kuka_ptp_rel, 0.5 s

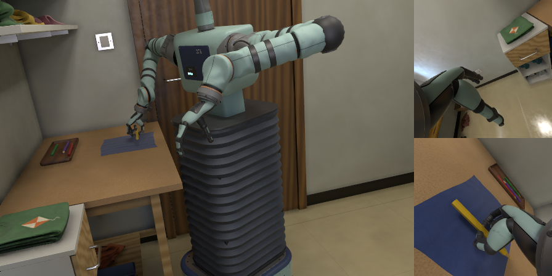R joints -51 85 -5 138 20 -58 114, 182 -415 31, -12 6 -99, 87 -47 -13, 3, tips 15 28 90, 16 48 91, 5 38 53. L joints -8 100 6 127 83 -59 63, 407 385 224, 0 0 -100, -100 0 0, 81, tips 13 10 103, 18 -89 104, 3 -89 105. Torso joints 271. Base. Camera 904 1110 534, -56 -76 -32, -78 62 -11

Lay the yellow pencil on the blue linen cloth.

R: PTP_REL {A1 6.69, A2 -5.89, A3 -8.45, A4 -3.70, A5 -3.15, A6 0.45, A7 -4.20}
R: GRIP(0.0)
R: SET_thumb({thumb_x -0.5, thumb_y -2.6, thumb_z 1.5})
R: SET_index({index_x 0.3, index_y 0.9, index_z 0.7})
L: PTP_REL {A1 0.17, A2 0.03, A3 -0.20, A4 -0.05, A5 0.00, A6 0.05, A7 -0.02}
